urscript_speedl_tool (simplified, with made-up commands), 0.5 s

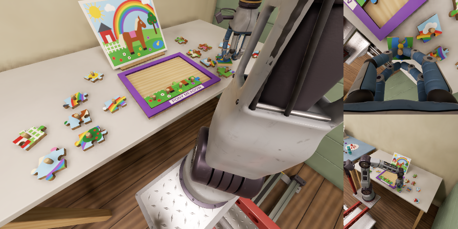R 226 247 478, 1 100 1, 2 -1 100, 8, tips 18 -12 147, 18 11 147, -18 6 146, -18 -6 146. Base. Camera 328, 0 79 61, 100 0 0

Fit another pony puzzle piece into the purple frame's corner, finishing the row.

speedl(in_tool([0.146, -0.054, 0.023, 0.00, 0.00, -1.08]), a=5)
rq_move(255)
set_thumb([0.000, 0.000, 0.000])
set_index([0.000, 0.000, 0.000])
set_middle([0.000, 0.000, 0.000])
set_ring([0.000, 0.000, 0.000])
set_base([0.000, 0.000, 0.000])
